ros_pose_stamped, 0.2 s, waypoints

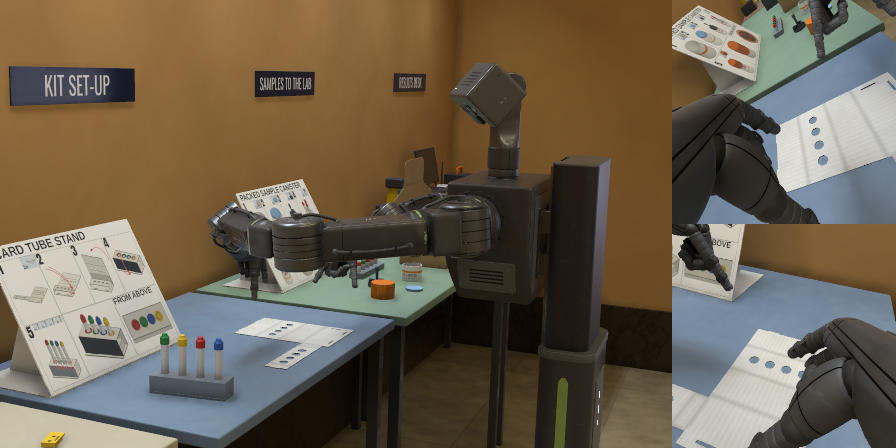R 450 -71 122, 0 59 -81, 100 0 0, 61, tips 13 -11 103, 13 89 104, 6 37 63, -8 34 55, -18 33 50. L 558 95 132, -11 -15 -98, -24 96 -12, 61, tips 13 11 103, 13 -89 104, 6 -37 63, -9 -34 56, -18 -33 50. Base. Camera -376 1854 605, 39 -91 -16, -92 -40 2
right_pose: {position: {x: 0.4497, y: -0.0710, z: 0.1224}, orientation: {x: -0.673, y: -0.672, z: -0.218, w: 0.218}}
right_gripper: {position: 0.0608}
right_thumb: {thumb_x: 0.0127, thumb_y: -0.0106, thumb_z: 0.1032}
right_index: {index_x: 0.0130, index_y: 0.0889, index_z: 0.1039}
right_middle: {middle_x: 0.0055, middle_y: 0.0367, middle_z: 0.0627}
right_ring: {ring_x: -0.0082, ring_y: 0.0338, ring_z: 0.0555}
right_little: {little_x: -0.0183, little_y: 0.0330, little_z: 0.0499}
left_pose: {position: {x: 0.5583, y: 0.0954, z: 0.1322}, orientation: {x: 0.119, y: -0.989, z: 0.068, w: 0.062}}
left_gripper: {position: 0.0608}
left_thumb: {thumb_x: 0.0127, thumb_y: 0.0106, thumb_z: 0.1032}
left_index: {index_x: 0.0131, index_y: -0.0889, index_z: 0.1039}
left_middle: {middle_x: 0.0055, middle_y: -0.0366, middle_z: 0.0627}
left_ring: {ring_x: -0.0087, ring_y: -0.0336, ring_z: 0.0560}
left_little: {little_x: -0.0184, little_y: -0.0329, little_z: 0.0502}
base: {forward: 0.0000, left: 0.0000, turn_left: 0.000}

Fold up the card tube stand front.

right_pose: {position: {x: 0.4496, y: -0.0706, z: 0.1218}, orientation: {x: -0.672, y: -0.673, z: -0.218, w: 0.217}}
right_gripper: {position: 0.0610}
right_thumb: {thumb_x: 0.0125, thumb_y: -0.0103, thumb_z: 0.1033}
right_index: {index_x: 0.0132, index_y: 0.0890, index_z: 0.1042}
right_middle: {middle_x: 0.0056, middle_y: 0.0367, middle_z: 0.0626}
right_ring: {ring_x: -0.0080, ring_y: 0.0340, ring_z: 0.0564}
right_little: {little_x: -0.0182, little_y: 0.0330, little_z: 0.0498}
left_pose: {position: {x: 0.5670, y: 0.0501, z: 0.1172}, orientation: {x: 0.032, y: -0.999, z: 0.023, w: 0.018}}
left_gripper: {position: 0.0609}
left_thumb: {thumb_x: 0.0126, thumb_y: 0.0103, thumb_z: 0.1033}
left_index: {index_x: 0.0132, index_y: -0.0890, index_z: 0.1042}
left_middle: {middle_x: 0.0056, middle_y: -0.0366, middle_z: 0.0626}
left_ring: {ring_x: -0.0088, ring_y: -0.0337, ring_z: 0.0559}
left_little: {little_x: -0.0176, little_y: -0.0324, little_z: 0.0517}
base: {forward: 0.0001, left: 0.0000, turn_left: 0.000}
